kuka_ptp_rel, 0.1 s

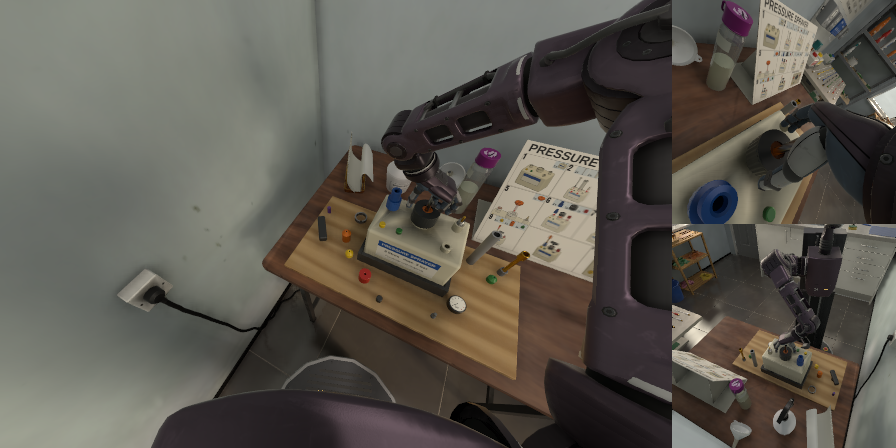R joints 121 13 -144 95 106 -81 154, 498 -160 210, 0 0 -100, -4 -100 0, 73, tips 12 -4 104, 20 81 106, 5 82 105, -9 35 51, -19 34 46. Torso joints 649. Base. Camera 126 8 611, 59 8 -80, 12 -99 0

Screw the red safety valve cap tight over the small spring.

PTP_REL {A1 2.99, A2 0.21, A3 -0.55, A4 1.74, A5 -0.37, A6 1.31, A7 -3.66}
GRIP(70.2)
SET_thumb({thumb_x 0.0, thumb_y 1.2, thumb_z -0.1})
